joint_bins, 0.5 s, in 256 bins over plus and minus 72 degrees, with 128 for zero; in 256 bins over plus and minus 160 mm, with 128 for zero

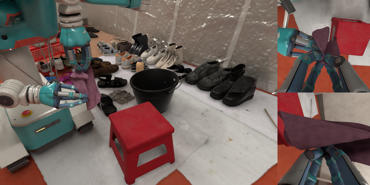R joints 34 10 -45 101 15 -21 41, 463 110 405, 53 83 -18, 67 -28 69, 1, tips 0 -6 125, 9 0 127, 0 9 127, -10 0 128. L joints 89 53 -58 124 81 -98 34, 443 135 499, 0 -1 -100, -59 81 0, 0, tips 0 7 125, 10 0 124, 0 -7 122, -9 0 125. Torso joints 23. Camera 942 -55 740, -63 54 -56, 66 75 -2

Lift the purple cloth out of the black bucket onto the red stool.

128 128 128 128 128 128 128 0 128 140 122 115 128 117 128 115 116 144 128 118 128 128 128 128 128 128 128 0 128 128 128 128 128 128 128 128 128 128 128 128 128
